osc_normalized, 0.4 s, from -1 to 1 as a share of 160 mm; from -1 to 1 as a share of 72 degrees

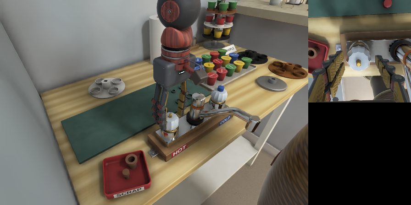R 447 193 128, 1 0 -100, -1 -100 0, 65. Camera 174 451 471, 63 -46 -62, -60 -80 -2

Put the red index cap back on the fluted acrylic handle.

[0.244, -0.167, 0.119, 0.000, 0.000, 0.000, 0.44]
